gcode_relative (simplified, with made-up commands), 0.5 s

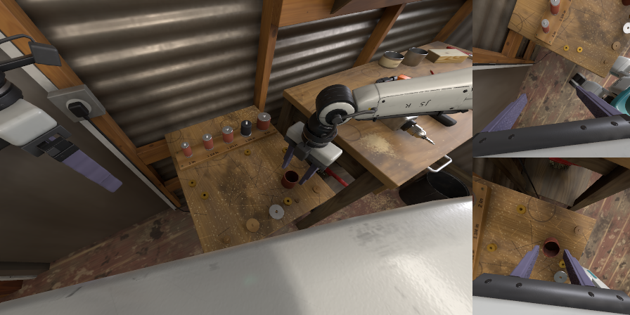R 352 -254 826, 0 0 -100, -91 -42 0, 63. L 370 250 989, 0 0 -100, -64 -77 0, 128. Base. Head -12 55. Camera 141 -15 1277, 56 -12 -82, -21 -98 0

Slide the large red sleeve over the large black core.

T1 G91 G1 X1.1 Y-0.2 Z-21.8
